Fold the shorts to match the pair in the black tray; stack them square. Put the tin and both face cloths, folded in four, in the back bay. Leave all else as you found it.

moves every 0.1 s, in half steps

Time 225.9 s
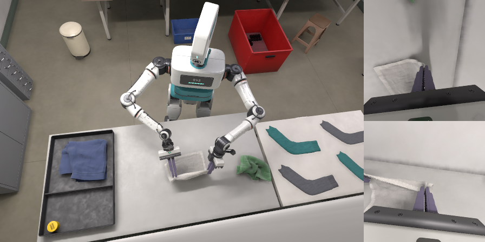C563 R508834322524557421403508476004e435780422 L560833330485592463520466408003e626777405

R500500500
hold
hold
R504500495 L505500494
R509500489 L510500488498500499500
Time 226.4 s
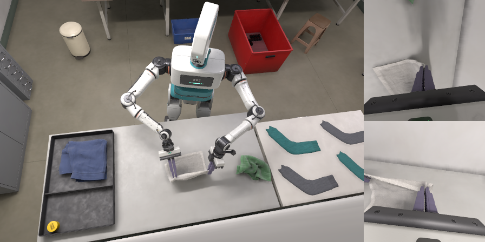C563 R509834322524557421403508476004e435780421 L561833329485592463520466408003e626777405

R514502483 L515500481
R518502478 L519500477496498499500
R521500478 L520500475
R519500477 L522500477496500499500
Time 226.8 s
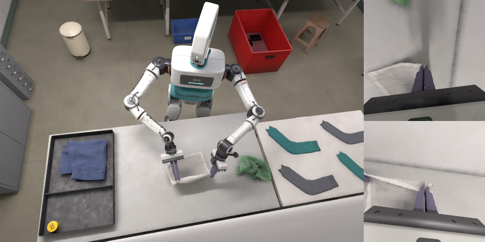C563 R513834317524557421403508476004e440781418 L565834324486591461521464409003e626777405

R520500475 L520500475496500499500
R522502477 L523500475496498499500
R521502478 L522500477496498499500
R519502477 L520500475496500499500
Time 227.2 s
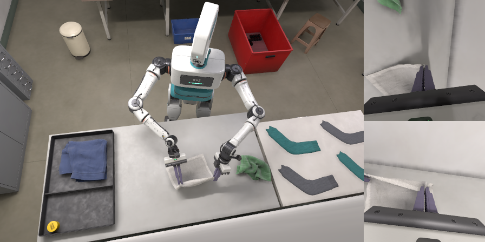C563 R517835312524557421403508476004e446781415 L570834318487590458521461410003e626777405

R519500477 L520500475496500499500
R519500477 L519500477496500499500
R515500481 L517500480496498499500
R510500488 L511500486
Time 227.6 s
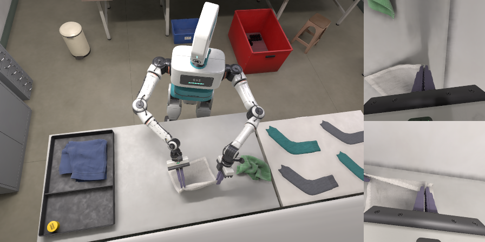C563 R521835307524557421403508476004e453782413 L574834314488589456522459411003e625777405

R505502494 L505500494
L501500498
R500500500
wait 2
R497498503502498501500 L499498504
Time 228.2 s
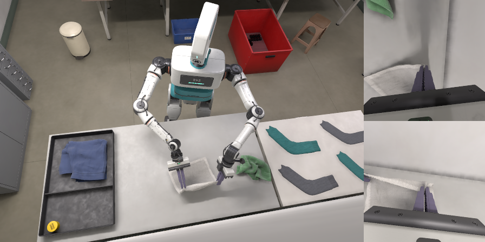C563 R522835307524557421403508476004e454782412 L574834313488589456522459411003e625778405

R498496506502496501500 L497496510497498500500
R496494507503496503500e496480499 L497494516496496499500
R497492510506494502500 L495496522496494499500
R494490513506492502500 L493496528496492499500
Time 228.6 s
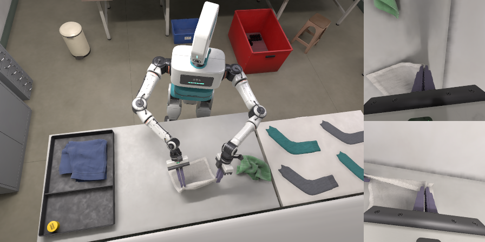C563 R521833309526560424404507473004e452778412 L573833317490588453525456413003e628777406

R492492516509492502500 L492496532494492498500
R492494519509492502500 L492496532493490499500
R493496521509490502500 L490498534494490501500
R493498521509490502500 L490500534496490499500
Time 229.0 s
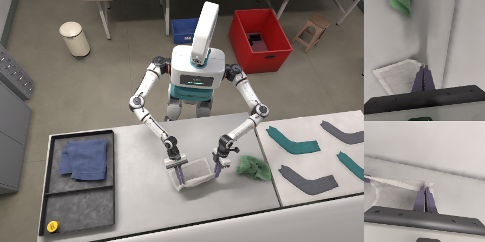C563 R519832313530565430406508467004e449775414 L571832325494585448531452418003e632777408

R491500521507492504500 L489500532494492498500
R491504524509494505500 L489502532491492498500
R492508525510494503500 L489504532491492498500
R491510526510494503500 L489508532493492496500
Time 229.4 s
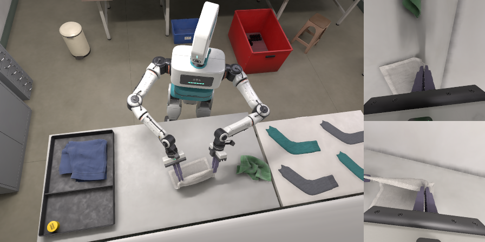C563 R517833318531570436407508464004e446773415 L568833332499582443534447423003e634778409

R490512525509496505500 L489510532493492496500
R490514525509496505500 L489512532491492498500
R491516526509496505500 L490514531491494498500
R491518526510496503500 L490516528491494495500e493504496
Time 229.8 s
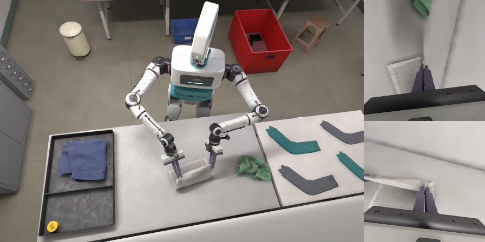C563 R515836324530575441408507462004e443772416 L566836339503578438537441428003e634780409

R491518526509496505500 L490516528491494495500
R490520525509498505500e495494503 L490516528491494495500
R491522524509498505500e495494503 L491522526492494494500
R492524522509498505500 L491524524492496494500
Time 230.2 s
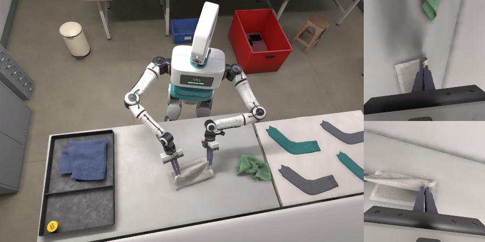C563 R513841329528580447408507461004e442771417 L564840345509574433537435434003e631782407

R491528524508498506500 L491524524491496495500
R492528525508498506500 L492528525492496494500
R494528523509498505500 L492526522494496495500
R495530519507500504500 L492528519495496496500
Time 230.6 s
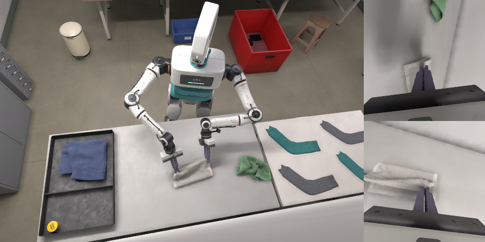C563 R511847334526584452408506461004e441773417 L562846350514570430537430438003e627786406

R494530516505500504500 L494528516495498496500
R496526515505500504500 L496526515
R495522512505500504500 L495522512497500497500
R496518507 L496516507
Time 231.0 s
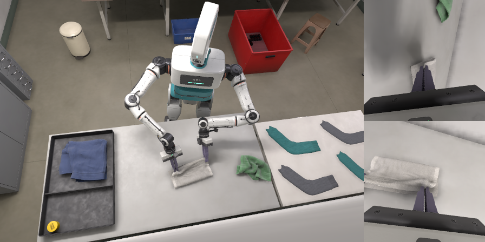C563 R510853337523586455408505461004e442774417 L561851353516568428535428440003e624790406

R498514506502500501500 L499512504
R497508503 L500506503
L499502502498500499500
R500500500 L500500500
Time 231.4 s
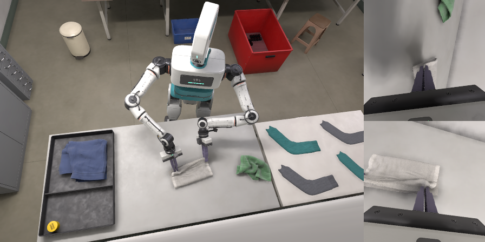C563 R510854338523587455408505462004e442775417 L560852353516567428535428441003e623791406

hold
hold
hold
R499502502499500504508 L500500500500500500510
R499504502498502506510 L500500500500500500505
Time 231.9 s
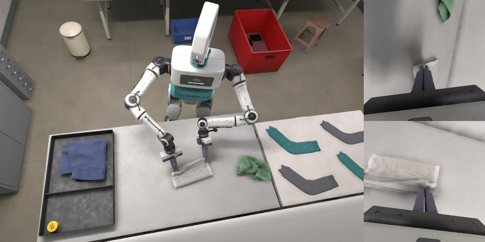C563 R510854338522587455408504462004e442775417 L561852353516567428535428441003e623791406

R499506502498504506504
R496504502496504505500 L498498499500500500497
R494502501497502503497e500490500
R493502499500500500506 L499498502
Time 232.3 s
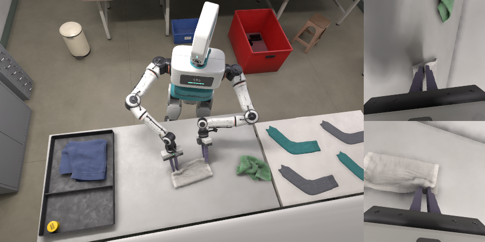C563 R509855338518586453407500464014e443774416 L560852353516567428535428441010e623791406

R494502498500500500500 L499498502500500500504
R491502498502500501516 L499498502500500500506
R491500498
R491498498500500500507
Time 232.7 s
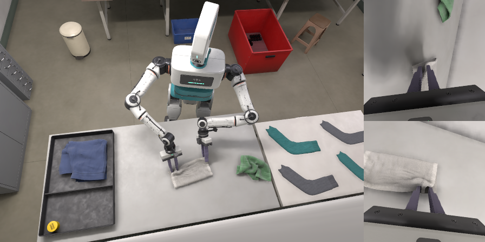C563 R508855338518587454407500464027e442774417 L560852354516567428535428441016e623791406

R491500498
R494500498500500500506 L500498503
R494500498
R491500498500500500506 L499500502500500500503
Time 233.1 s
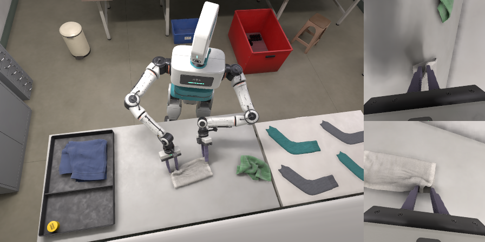C563 R506855337518587454407500464040e441774417 L560851354516567428535428441016e623791406

R491500498 L497500503
R493500499 L498500506
R496494499 L497498513e495492496
R497490500 L496496520e494488495
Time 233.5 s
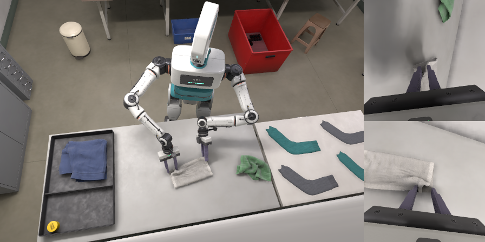C563 R504855337518587453407500464046e440774418 L560851355516567428535428440019e622790406

R497486500 L494496523e492486494
R497486500 L494496523e489486494
R497488500 L495496525e491490495
R499488502 L495496525e491490495
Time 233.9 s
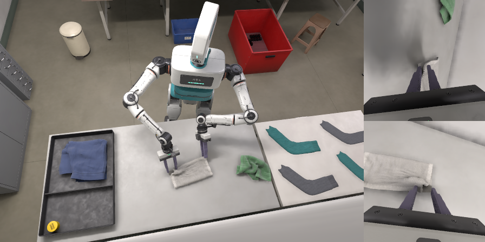C563 R504852337518587453407500464046e440773418 L559850361516567428535428441019e621787405

R499488502 L492496525e485484493
R500484500 L495492525e488478493
R502480501 L506482528506500502500e508468496
R506472502 L514470530511502506500e527454502
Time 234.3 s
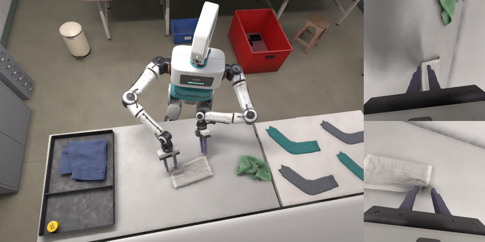C563 R504848337518587453407500464046e439771418 L558848367515568429535429439019e620782403

R509470502 L520464529511502509500e542460509
R510468500 L520464532512502507500e544472513
R509470502 L519464531512502507500e540474515
R509468502 L519464531512502507500
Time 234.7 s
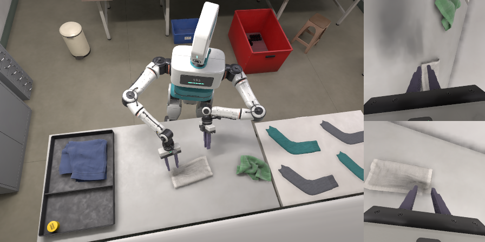C563 R506842338518587453407500464046e439768418 L562840374509575435538437433019e629775406

R507468501 L520464532512502507500
R509470502 L521462531512502507500
R512472502 L528454526511502506500
R514470499 L535444524507502504500
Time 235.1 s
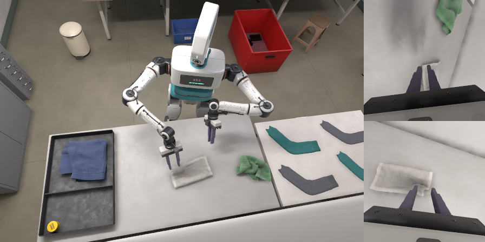C563 R508835338518587454407500464046e440765418 L568831380504581441540445427019e639769411

R515470497 L539442525507500501500
R517470498e515480494 L541442523507500501500
R517470498 L539440522507502504500
R517472498 L538444521507502504500
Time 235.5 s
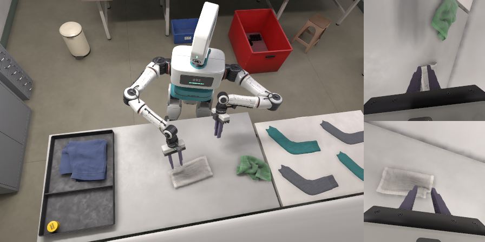C563 R511828338518587453407500464046e443761417 L576817386501584446541450424019e651763420

R508484499 L521468512
R503494500 L506490502
hold
L500500500
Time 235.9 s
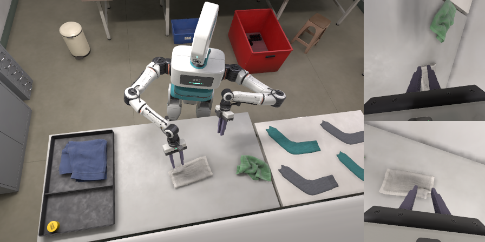C563 R512826337518587454407500464046e443760417 L579813387501585447541451423019e654761424

hold
hold
R515504494500502500503
R533510491502502501509
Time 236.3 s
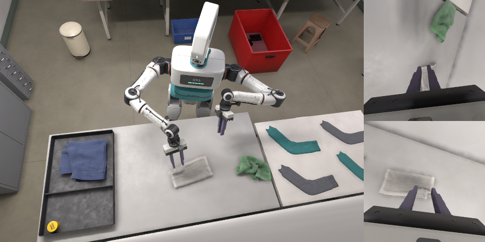C563 R514826337518587453407500464046e445760416 L579813387501585447541451423019e654761423

R549516488506502502500
R557522485509502502515
R557528485506502502500
R553534486506502502521e564512482
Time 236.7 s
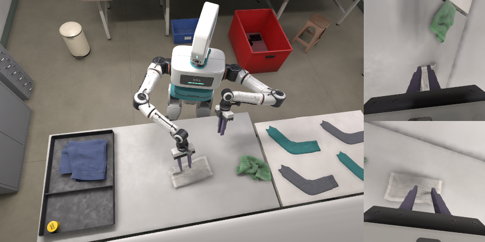C563 R526831334515589458406500466046e458763411 L579813387501585447541451423019e653761423

R544536490506502502500
R536538491506502502524
R528542492506502502500
R521544494504502501500
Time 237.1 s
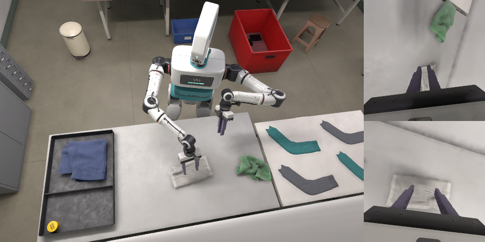C563 R534840332513592462406500467070e471768408 L579813387501585447541451423019e653761423

R515550494
R511554493
R508548496
R503536500
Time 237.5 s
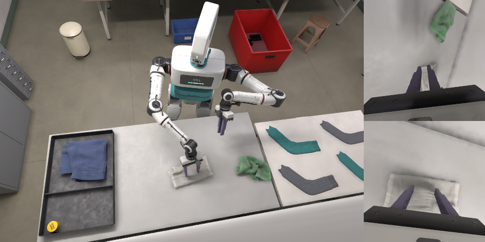C563 R537851331513592463405500468070e476775408 L579813387501585447541451423019e653761423

R500518500
hold
hold
R500500500
R500504500
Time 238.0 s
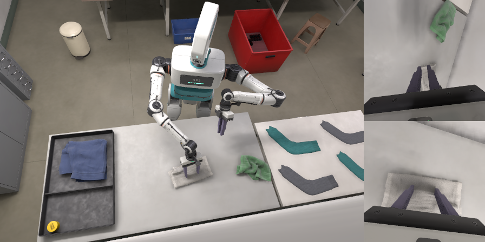C563 R537853331513592463405500468070e476776408 L579813387501585447541451423019e654761423

R500506500
R500506500
R500506500
R500506500
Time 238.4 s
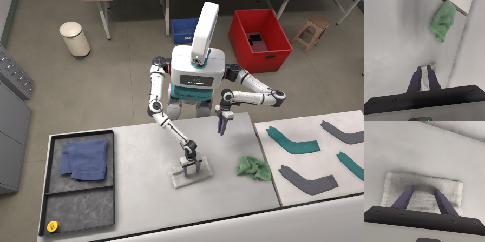C563 R537855331513592463405500468070e476777408 L579813387501585447541451423019e654761423

R500504500
R500504500
R500506500
hold
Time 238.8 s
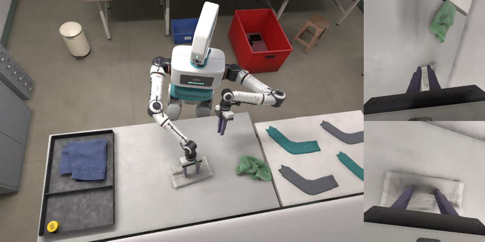C563 R537855331513592463405500468070e476777408 L579813387501585447541451423019e654761423

R500504500
R500506500
R500508500500500500495
hold
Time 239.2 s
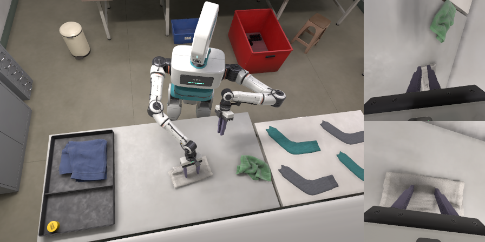C563 R537856331513592462405500468067e476778408 L579813387501585447541451423019e654761423

R500508500
hold
R500508500500500500496
R500510500
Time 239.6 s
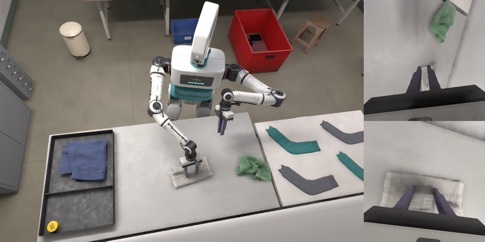C563 R537856331513592462405500468061e476778408 L579813387501585447541451423019e654761423

R500510500502500501496
hold
R499510502502500501495
hold
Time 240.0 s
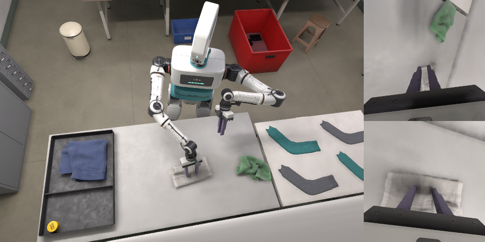C563 R537856331513592462405500467053e477778408 L579813387501585447541451423019e654761423

R499510502500500500496
hold
R497510500502500501495
hold
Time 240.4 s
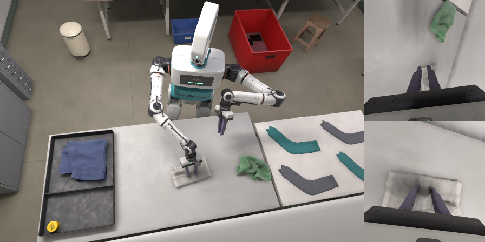C563 R537856331513592462405500467045e476778408 L579813387501585447541451423019e654761423

R499510502502500501496
hold
R499512502500500500495
hold
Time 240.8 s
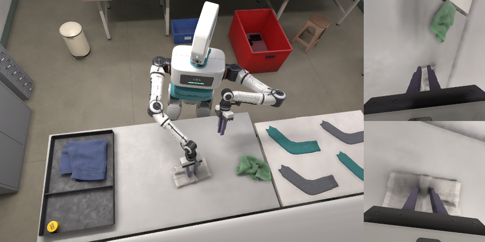C563 R537856331513591462405500467037e476778408 L579813387501585447541451423019e654761423

R499512502502500501496
hold
R499512502503500500495
hold
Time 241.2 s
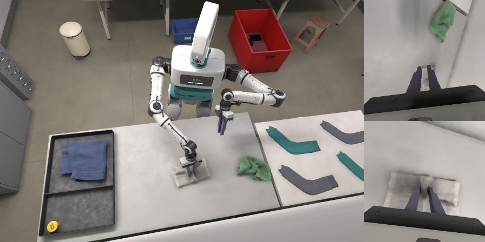C563 R537856330513592462406500467029e476778408 L579813387501585447541451423019e654761423

R497512500502500501496
hold
R499510502502500501495
hold
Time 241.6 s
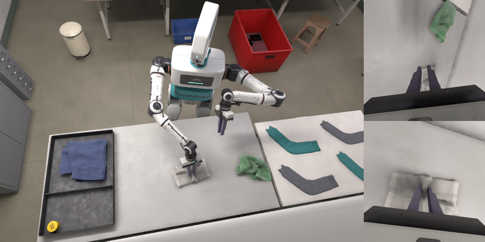C563 R537856330513592462406500467021e476778408 L579813387501585447541451423019e654761423

R499512502502500501495
hold
R499512502500500500494
hold
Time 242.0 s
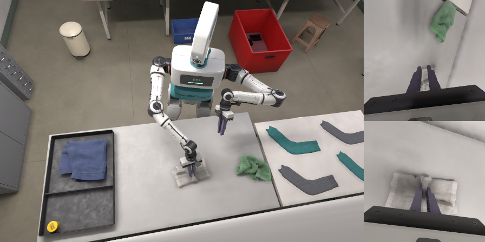C563 R537856330513591462406500467014e476778408 L579813387501585447541451423019e654761423

R497510503503502500495
hold
R499512502502500501494
hold
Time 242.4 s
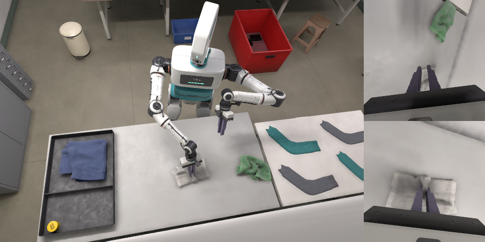C563 R537856330513592462405499467011e476778408 L579813387501585447541451423019e654761423

R500512503503500500495
R500512503503500500495
R500512503503500500495
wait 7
R500504503
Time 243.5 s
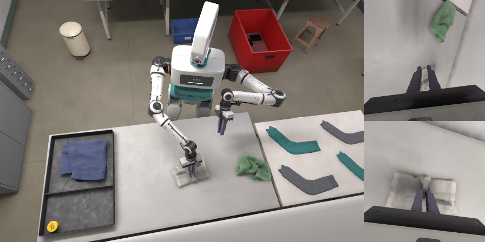C563 R537856330513592462405500467010e476778408 L579813387501585447541451423019e654761423

R500496503
R499482502
R499468502
R500458500 L500500500
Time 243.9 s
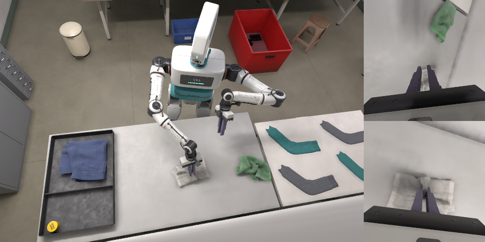C563 R536852331513592463406500467010e475776408 L579813387501585447541451423019e654761423

R501452498
R500452500
R499452502
R497452503
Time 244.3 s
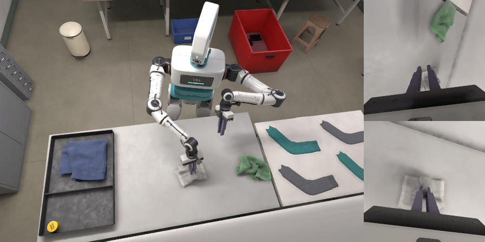C563 R537841331513592463406500467010e474771408 L579813387501585447541451423019e654761423

R496450502e493468502
R493452505
R492452506
R489454507
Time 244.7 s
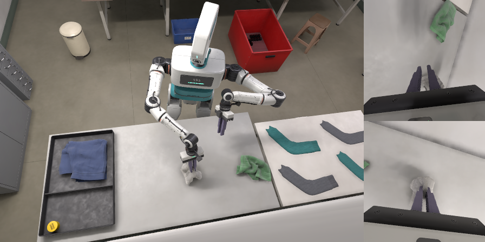C563 R535831332513592463405500467010e472765408 L579813387501585447541451423019e654761423

R488456508
R487460510502504501500
R484462510502506501500
R480462512500506500500
